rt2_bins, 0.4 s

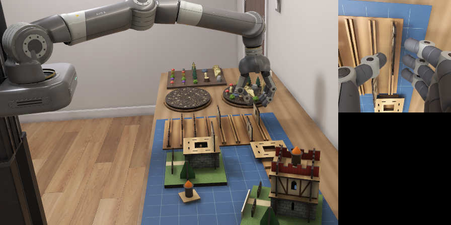R 811 151 104, 6 -2 -100, 99 -14 6, 27, tips 0 -26 176, 30 24 178, 0 24 179, -30 25 178. Base. Camera 357 -1173 624, 8 92 -37, 99 -12 -8

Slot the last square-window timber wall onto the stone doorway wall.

0 128 128 127 128 128 128 208 128 128 128 128 128 128 128 128 128 128 128 128 128 128 128
